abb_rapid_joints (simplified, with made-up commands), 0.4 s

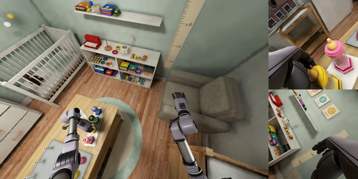R joints -25 12 128 -25 -43 16, 408 -370 1163, 42 -38 -82, 89 2 45, 96, tips 15 -12 123, 26 105 124, 5 106 125, -16 106 122, -40 102 103. L joints 21 18 55 40 -105 -140, 389 377 919, 3 1 -100, 65 76 2, 49, tips 15 -14 125, 23 -79 126, 5 -77 125, -11 -40 63, -27 -38 57. Torso joints 784. Base. Camera 224 -13 1800, 48 -9 -87, -19 -98 0
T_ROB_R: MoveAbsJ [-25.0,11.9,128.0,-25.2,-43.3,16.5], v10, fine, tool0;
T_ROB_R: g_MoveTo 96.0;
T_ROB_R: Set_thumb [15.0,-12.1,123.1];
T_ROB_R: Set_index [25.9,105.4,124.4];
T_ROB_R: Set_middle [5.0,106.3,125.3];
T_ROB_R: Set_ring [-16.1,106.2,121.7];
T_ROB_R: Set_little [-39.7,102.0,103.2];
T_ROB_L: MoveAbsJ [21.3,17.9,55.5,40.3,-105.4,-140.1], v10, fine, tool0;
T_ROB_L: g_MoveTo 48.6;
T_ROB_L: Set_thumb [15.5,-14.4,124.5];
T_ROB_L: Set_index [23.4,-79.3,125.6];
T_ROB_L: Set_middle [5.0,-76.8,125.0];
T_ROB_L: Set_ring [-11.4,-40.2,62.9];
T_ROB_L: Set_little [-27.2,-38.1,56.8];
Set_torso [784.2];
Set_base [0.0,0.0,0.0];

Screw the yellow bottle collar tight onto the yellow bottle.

T_ROB_R: MoveAbsJ [-25.0,11.8,128.0,-25.2,-43.3,16.4], v10, fine, tool0;
T_ROB_L: MoveAbsJ [23.8,15.3,51.7,31.6,-107.9,-151.4], v100, fine, tool0;
T_ROB_L: g_MoveTo 31.6;
T_ROB_L: Set_thumb [16.6,-46.7,116.4];
T_ROB_L: Set_index [22.4,-60.0,122.5];
T_ROB_L: Set_middle [5.0,-61.8,120.8];
T_ROB_L: Set_ring [-11.5,-41.1,57.8];
T_ROB_L: Set_little [-27.2,-38.6,53.9];
Set_base [0.1,-0.1,0.0];
